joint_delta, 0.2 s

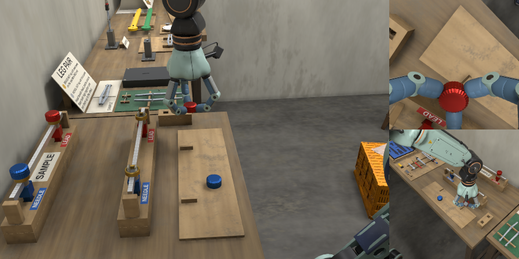R joints 28 28 94 6 49 -119, 444 -246 86, 0 -1 -100, 4 100 -1, 25, tips 0 -21 132, 18 10 132, -17 10 132. Torso joints 218. Camera 617 491 477, -21 -84 -50, -97 26 -3

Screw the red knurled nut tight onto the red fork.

R480526395491576347485t500503498i495498498m505497497
